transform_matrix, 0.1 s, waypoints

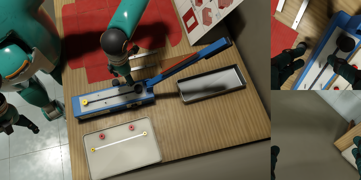R 391 -91 285, 20 -43 -88, -27 84 -48, 126, tips 0 -75 146, 12 74 147, -12 74 147. L 345 290 123, 0 0 -100, 100 8 0, 40, tips 0 29 146, 12 -28 147, -12 -28 147. Base. Camera 643 172 829, -30 17 -94, 58 81 -5
right matrix: -0.940 -0.273 0.204 0.391 -0.337 0.836 -0.434 -0.091 -0.052 -0.476 -0.878 0.285; gripper: 0.126; thumb: 0.000 -0.075 0.146; index: 0.012 0.074 0.147; middle: -0.012 0.074 0.147
left matrix: -0.076 0.997 0.004 0.345 0.997 0.076 -0.002 0.290 -0.002 0.004 -1.000 0.123; gripper: 0.040; thumb: 0.000 0.029 0.146; index: 0.012 -0.028 0.147; middle: -0.012 -0.028 0.147
base: 0.000 0.000 0.000

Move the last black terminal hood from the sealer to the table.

right matrix: -0.940 -0.273 0.205 0.392 -0.337 0.836 -0.433 -0.092 -0.053 -0.476 -0.878 0.284
left matrix: 0.072 0.997 0.007 0.365 0.997 -0.072 0.001 0.299 0.001 0.007 -1.000 0.123; thumb: 0.000 0.030 0.146
